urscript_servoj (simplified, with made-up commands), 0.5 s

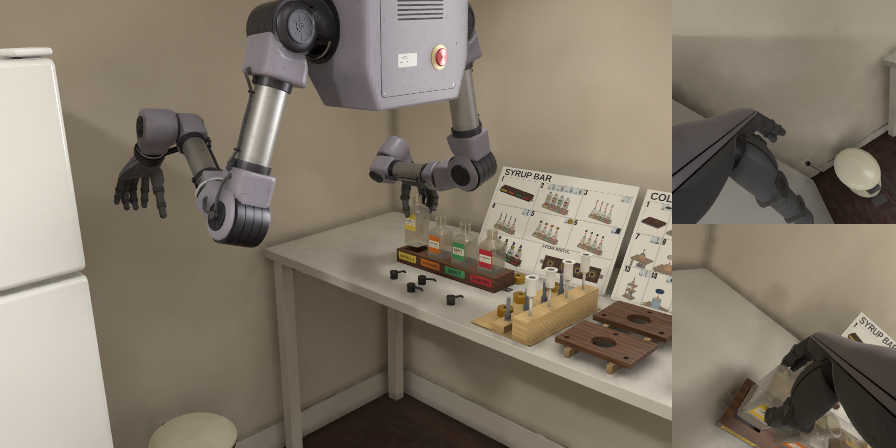R joints -8 14 95 -23 -89 93, 350 -463 159, 0 0 -100, 0 -100 0, 50, tips 15 13 124, 23 78 125, 5 79 125, -14 78 121, -34 73 110. L joints -5 20 128 15 -84 13, 430 331 317, 0 0 -100, -100 0 0, 96, tips 15 12 123, 26 -105 124, 5 -106 125, -16 -106 122, -40 -102 103. Torso joints 653. Base. Camera -948 954 703, 73 -62 -29, -66 -75 -4
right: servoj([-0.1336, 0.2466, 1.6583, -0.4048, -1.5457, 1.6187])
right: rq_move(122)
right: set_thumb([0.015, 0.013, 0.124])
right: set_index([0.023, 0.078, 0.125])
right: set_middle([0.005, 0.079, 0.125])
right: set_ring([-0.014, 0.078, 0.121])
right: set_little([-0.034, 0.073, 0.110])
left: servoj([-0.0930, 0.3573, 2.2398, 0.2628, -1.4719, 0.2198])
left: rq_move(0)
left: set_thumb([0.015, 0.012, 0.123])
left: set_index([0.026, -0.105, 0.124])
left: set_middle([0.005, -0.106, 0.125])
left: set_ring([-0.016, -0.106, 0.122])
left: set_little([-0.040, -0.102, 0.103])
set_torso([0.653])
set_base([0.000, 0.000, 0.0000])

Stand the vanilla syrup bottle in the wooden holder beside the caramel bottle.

right: servoj([-0.1378, 0.2375, 1.6172, -0.4156, -1.4947, 1.6221])
right: rq_move(162)
right: set_thumb([0.018, 0.043, 0.118])
right: set_index([0.022, 0.061, 0.122])
right: set_middle([0.005, 0.070, 0.124])
right: set_ring([-0.014, 0.074, 0.121])
